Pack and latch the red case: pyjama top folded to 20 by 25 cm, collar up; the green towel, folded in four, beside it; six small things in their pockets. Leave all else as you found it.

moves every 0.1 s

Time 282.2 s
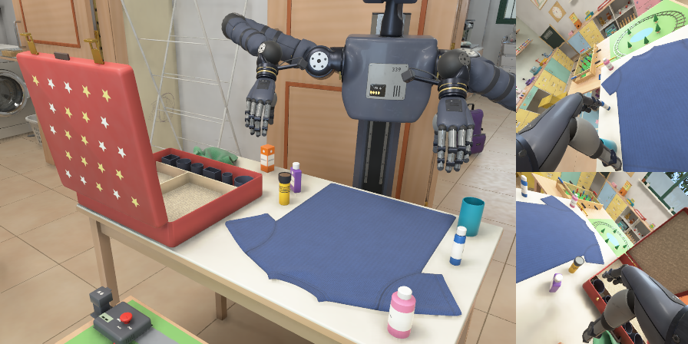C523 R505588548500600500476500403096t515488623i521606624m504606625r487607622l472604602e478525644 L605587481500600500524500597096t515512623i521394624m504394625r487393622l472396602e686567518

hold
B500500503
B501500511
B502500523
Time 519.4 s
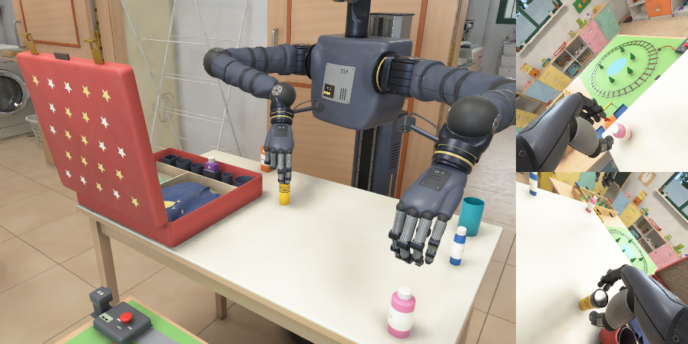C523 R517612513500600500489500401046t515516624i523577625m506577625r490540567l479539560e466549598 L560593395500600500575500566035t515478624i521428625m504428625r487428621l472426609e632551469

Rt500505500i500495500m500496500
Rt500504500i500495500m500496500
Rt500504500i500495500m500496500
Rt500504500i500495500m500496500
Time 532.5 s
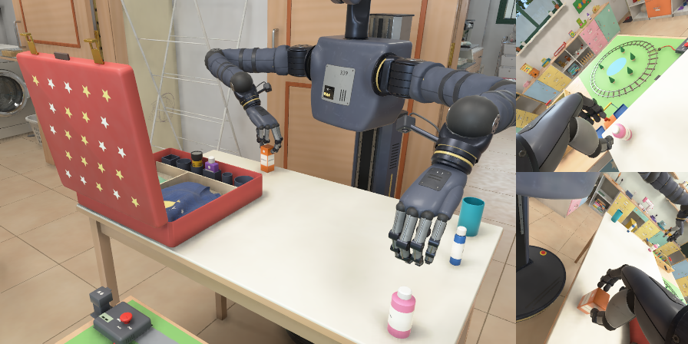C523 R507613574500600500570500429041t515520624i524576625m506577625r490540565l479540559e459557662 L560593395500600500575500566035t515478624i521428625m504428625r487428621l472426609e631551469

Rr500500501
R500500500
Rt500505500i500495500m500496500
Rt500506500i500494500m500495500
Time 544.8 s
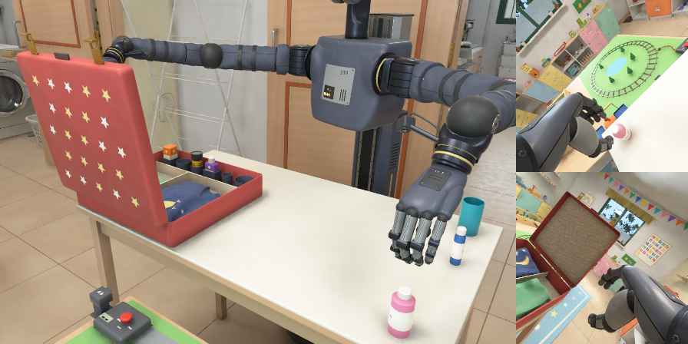C523 R379568566488587452478451416057t515511625i523582625m507583625r490541566l479539559e456550645 L560593395500600500575500566035t515478624i521428625m504428625r487428621l472426609e631551469

hold
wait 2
Lt500501500i500498501m500499500
Lt500508501i501490502m500494501r500505498l501501500
Lt499520502i502478502m501483502r501518487l503515496
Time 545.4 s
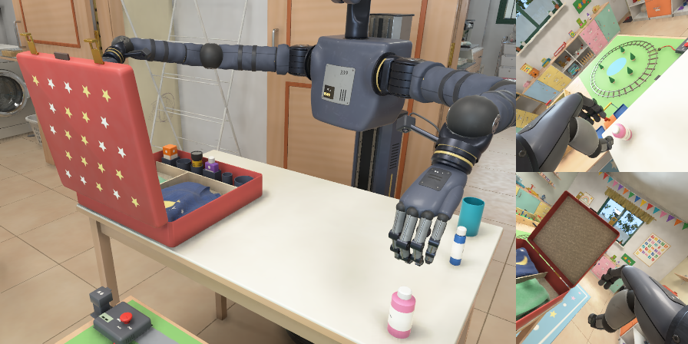C523 R378568566488587452478451416057t515511625i523582625m507583625r490541566l479539559e456550645 L560593395500600500575500566039t515480624i521425626m504427625r487429621l472426609e631551469

Lt500527500i502474500m502473501r502530468l507532480
Lt500526497i502477497m502472499r503527453l506534462
Lt500516497i501487497r502513460l505518457
Li501494498l501503472
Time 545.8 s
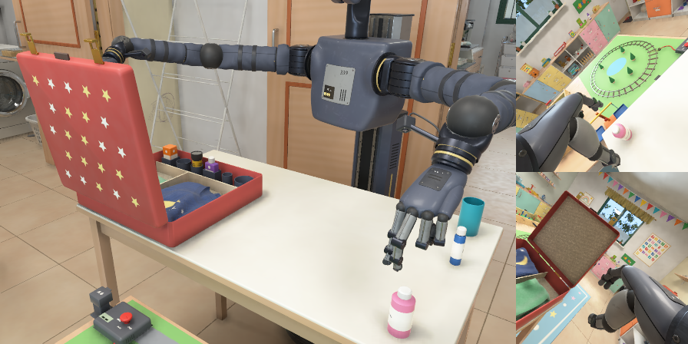C523 R379568566488587452478451416057t515511625i523582625m507583625r490541566l479539559e456550645 L560593395500600500575500566096t515509623i523398626m506396626r490461574l479462574e631551469

Ll500500489
Lr500500497l500500496
Lt500498501i500501500m500501500
L500501500t500486501i500509500m500510500
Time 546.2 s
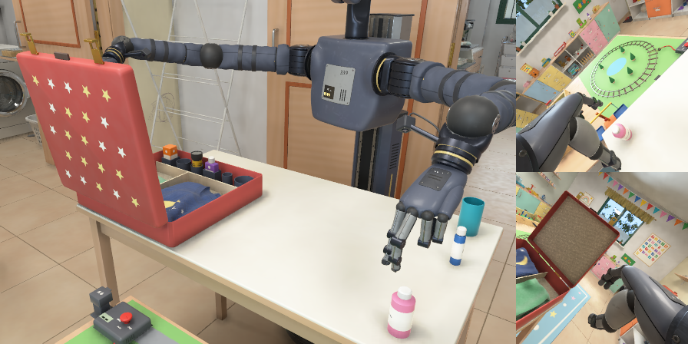C523 R379568566488587452478451416057t515511625i523582625m507583625r490541566l479539559e456550645 L560593395500600500575500566096t514511623i524398626m506395625r490460566l479461560e631551469

L499503499t500484501i500511500m500512500
L499505498t501487500i500509499m501512500
L499506497t501494500i500510499m501512500
L499507496i500512500m500512500
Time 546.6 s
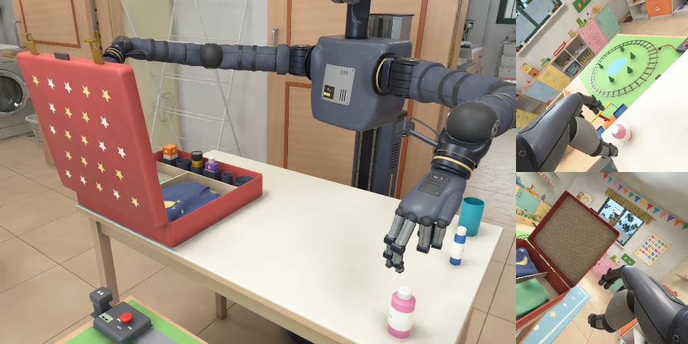C523 R378568566488587452478451416057t515511625i523582625m507583625r490541566l479539559e456550645 L560595394500600500575500566071t515495626i524409625m507408625r490460566l478461560e631552469

L498507497t500499498i500513500m500512500
L498507497t500490499i500506500m500511500
L499507497t500488500i500505500m500505500
L499508498t500493500i500500501m500501500
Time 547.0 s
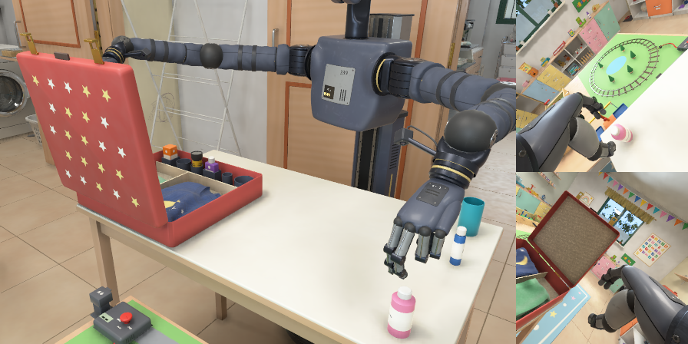C523 R378568566488587452478451416057t515511625i523582625m507583625r490541566l479539559e456550645 L559598392500600500575500566050t515487624i524421625m506422625r490460566l478461560e629553468

L499508499t500491500i500508500m500506499r500500499l500500498
L500508499t500498500i500502500m500502500r499500500l500500499
L501507499t500490499i500506499m500505499r500500499
L500506500t499500500i500498500m500499500r500500501
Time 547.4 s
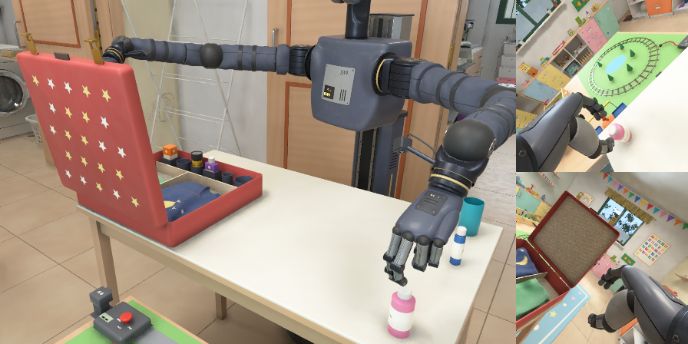C523 R379568566488587452478451416057t515511625i523582625m507583625r490541566l479539559e456550645 L559602392500600500575500566039t515480624i524426625m506426625r490460565l478461559e628554468

L500505500t500501500
Lm500498501
hold
L500500500
hold
Lt500499500i500501500m500501500
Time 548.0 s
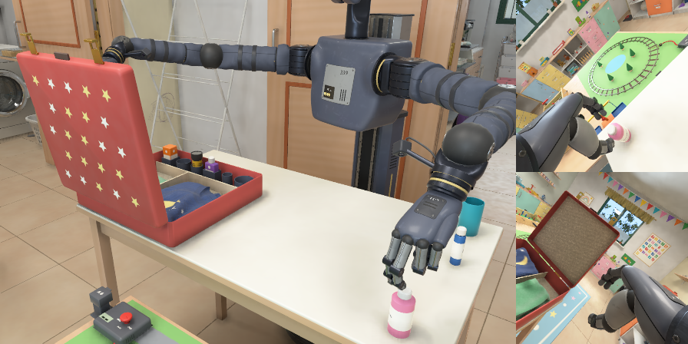C523 R379568566488587452478451416057t515511625i523582625m507583625r490541566l479539559e456550645 L559603392500600500575500566044t515483624i524424625m506424626r490460566l478461559e628554468

L500505500t500495500i500502500m500503500
L500513500t501483497i499508499m500508498r500500498l501500499
L500519500t500494499i500503499m500503499r500500499l501500500
L500520500t501483496i499510498m500509497r500500498l501500499
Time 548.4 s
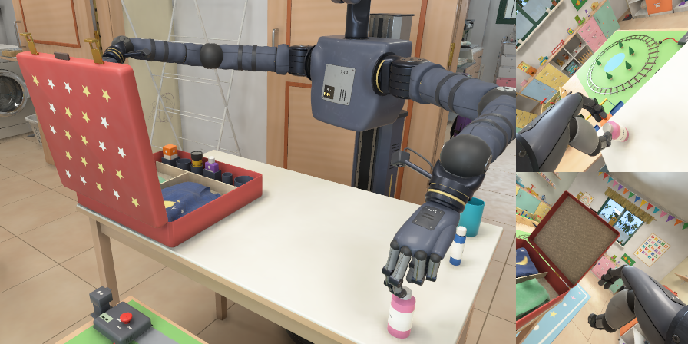C523 R379568566488587452478451416057t515511625i523582625m507583625r490541566l479539559e456550645 L559609392500600500575500566027t516472623i523429625m506429624r490460565l479461559e628555468

L500514500500501500500t499507502i501499501m500498501r500500501l500500501
L500506500
hold
Li500498500
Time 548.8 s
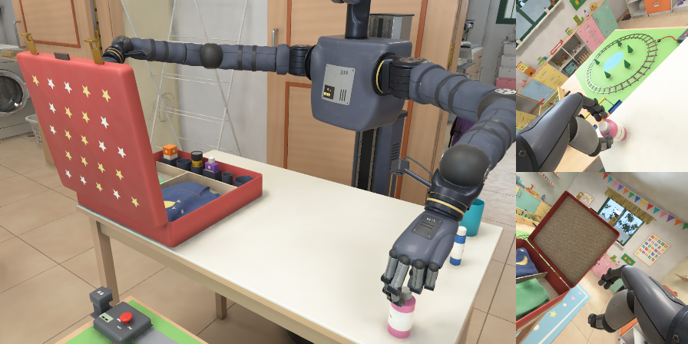C523 R379568566488587452478451416057t515511625i523582625m507583625r490541566l479539559e456550645 L559612392500600500575500566035t515478625i524429626m506428625r490460566l479461560e628557468

Lt500498500i500502500m500501500
Lt500494500i500506500m500505500
Li500505500
Lt500495500i500506500m500505500
Lt500495500i500506500m500505500
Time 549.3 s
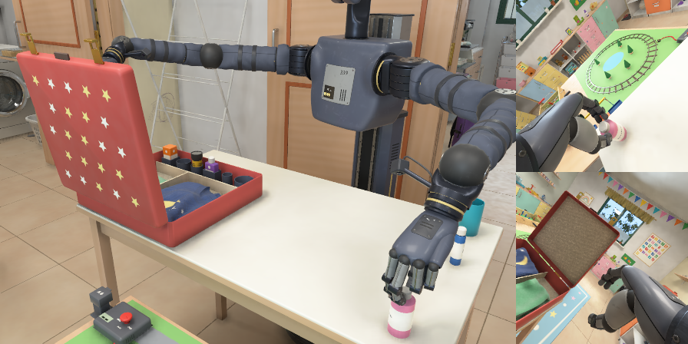C523 R379568566488587452478451416057t515511625i523582625m507583625r490541566l479539559e456550645 L559612392500600500575500566024t515472625i524434626m506433625r490460566l479461560e628557468

Lt500495500i500506500m500505500
Lt500495500i500506500m500505500
Lt500500499i500506500m500505500
Lt500495498i499503499m500502499
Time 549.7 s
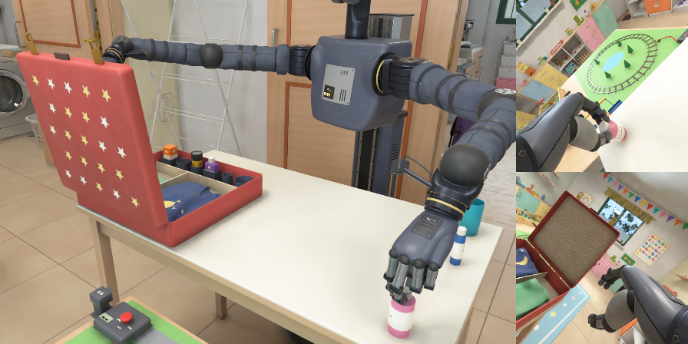C523 R379568566488587452478451416057t515511625i523582625m507583625r490541566l479539559e456550645 L559611392500600500575500566016t515470625i524440626m507437626r490460566l479461560e628557468

Lt501488496i499504498m500504498r500500498l500500498
Lt502480494i498506497m499505497r500500497l501500497
Lt502484495
Lt501486496r500500497l501499497
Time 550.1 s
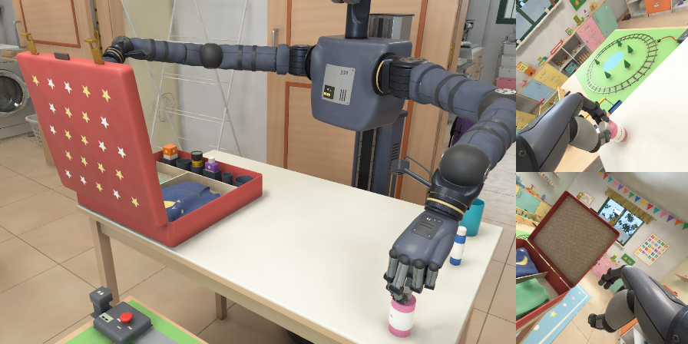C523 R379568566488587452478451416057t515511625i523582625m507583625r490541566l479539559e456550645 L559611392500600500575500566014t515467624i524440626m506437625r490460564l479461557e628557468

Lt501489497i499506498r500500497
Ll500500498
Lr500500497l500500498
L500493501l500500498
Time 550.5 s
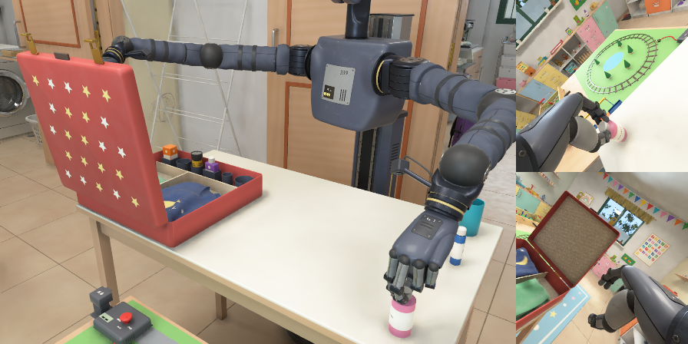C523 R379568566488587452478451416057t515511625i523582625m507583625r490541566l479539559e456550645 L559612392500600500575500566014t515468624i524440625m506437625r490460561l479460554e628557468

L500481501500499500500
L497470507500500500500r500499497l500499498
L493465516500503500500
L490467526500504500500t501487497i499507498
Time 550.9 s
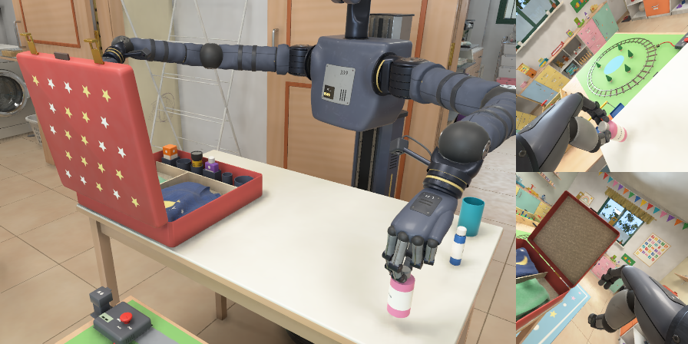C523 R379568566488587452478451416057t515511625i523582625m507583625r490541566l479539559e456550645 L558601395500600500576500565014t515468624i524440625m506437625r490459557l479459552e630554469

L486473533500504500500t501485495m500507497r499499499l500499499
L484479537500504500500t501484495i499508497m500508497
L482483539500504500500r499498499
L482486540501504500500
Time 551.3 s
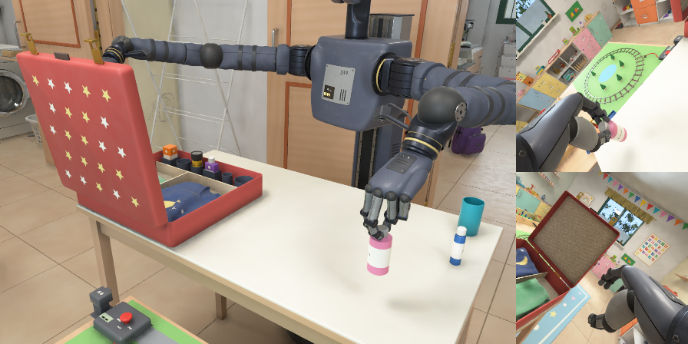C523 R379568566488587452478451416057t515511625i523582625m507583625r490541566l479539559e456550645 L551591410500600499580500560013t515467624i524441625m506437625r490458556l478458551e635552471

L481489540501504500500e503495502
L480491540501504500500e501496501
L479492540501504500500e499497500
L479494540500504500500e497498499
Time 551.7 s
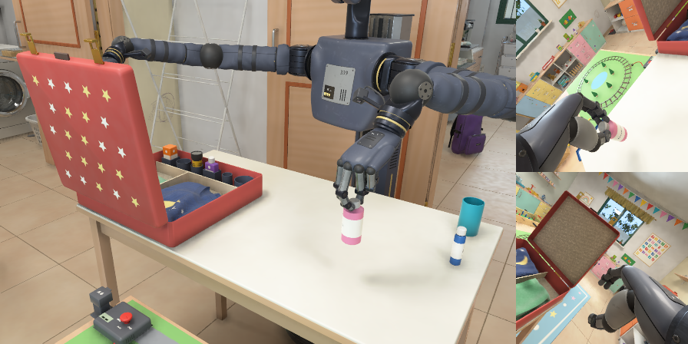C523 R379568566488587452478451416057t515511625i523582625m507583625r490541566l479539559e456550645 L542587428500600500583500555013t515467624i524441625m506437625r490457556l478458551e636551471

L478494540500504500500
L478495540500504500500
L477495540501504500500
L477496540501504500500
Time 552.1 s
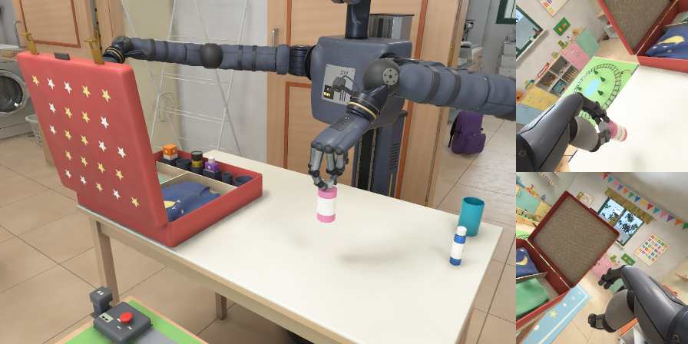C523 R379568566488587452478451416057t515511625i523582625m507583625r490541566l479539559e456550645 L533585445500600500586500550013t515467624i524441625m506437625r490457556l478458551e632550470

L477496540500504500500
L477497539500504500500e480495495
L477497539501504500500e479494495
L476496539500504500500e476494495
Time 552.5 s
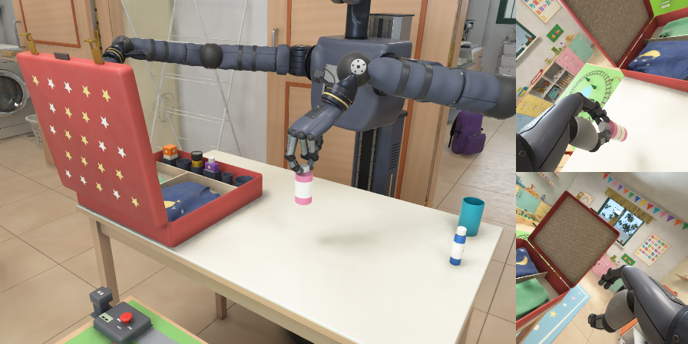C523 R379568566488587452478451416057t515511625i523582625m507583625r490541566l479539559e456550645 L522583462500600500589500545013t515467624i524441625m506437625r490457556l478458551e624548467

L476497539500504500500e472493496
L476498539500504500500
L475497538500504500500
L474497538501504500500
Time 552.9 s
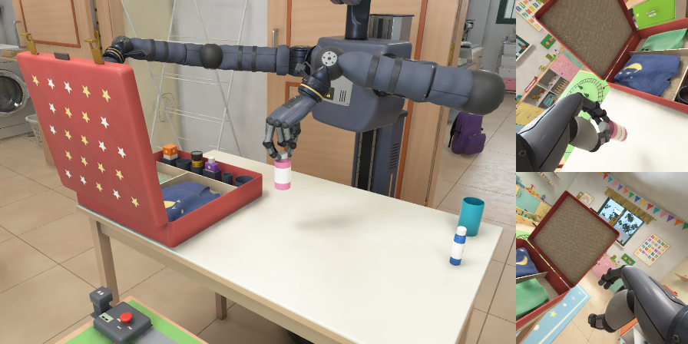C523 R378568566488587452478451416057t515511625i523582625m507583625r490541566l479539559e456550645 L512582479500600500592500540013t515467624i524441625m506437625r490457556l478458551e611546466

L475498538501504500500
L474499537500504501500
L473499537500504501500
L473499537500504500500e460491507
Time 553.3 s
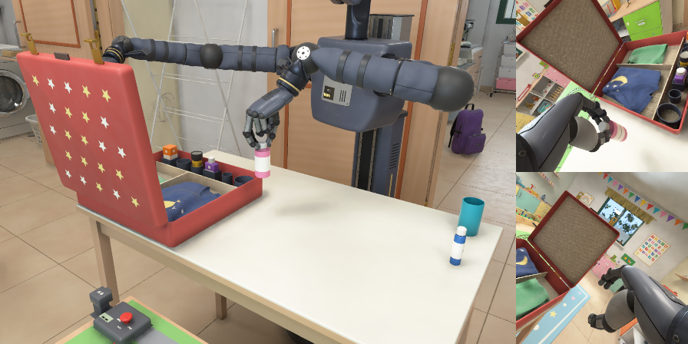C523 R379568566488587452478451416057t515511625i523582625m507583625r490541566l479539559e456550645 L500582495500600500594500534013t515467624i524441625m506437625r490457556l478458551e595544466

L472499536500504500500
L472499536500504500500
L472500536500503500500
L471499535500503501500
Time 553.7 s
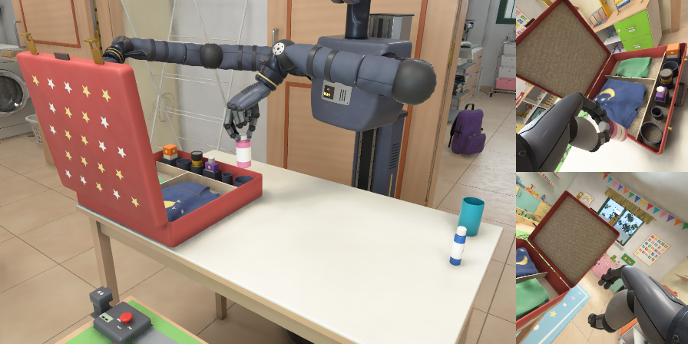C523 R378568566488587452478451416057t515511625i523582625m507583625r490541566l479539559e456550645 L488582511501600500596499529013t515467624i524441625m506437625r490457556l478458551e577541471

L470500534500503501500e462496518
L470500534500503500500e462494521
L470500534500502500500e463496523
L469499533500502501500e464499525
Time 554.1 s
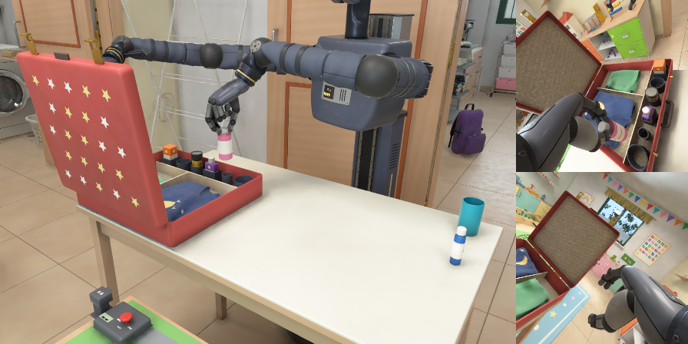C523 R378568566488587452478451416057t515511625i523582625m507583625r490541566l479539559e456550645 L474582526501600500597499525013t515467624i524441625m506437625r490457556l478458551e560540480

L469500533500503501500e467499526
L469500533500503501500e468499528
L469500533500503500500t500485495i498508497m500509496e470498530
L469500533500503500500
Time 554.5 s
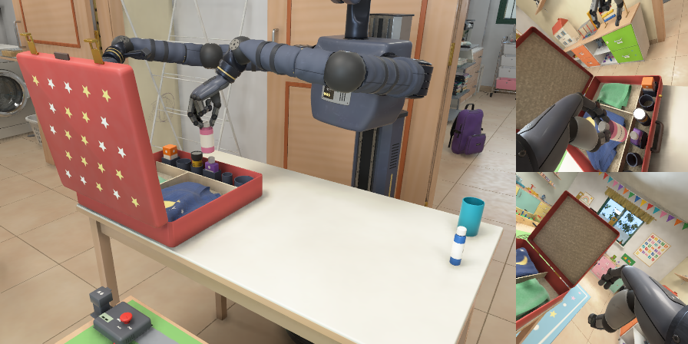C523 R378568566488587452478451416057t515511625i523582625m507583625r490541566l479539559e456550645 L460582540501600500598499521013t515467624i524441625m506437625r490457556l478458551e546539492

L469501533500503501500
L469501533500503501500
L469502533500504501500
L473511530
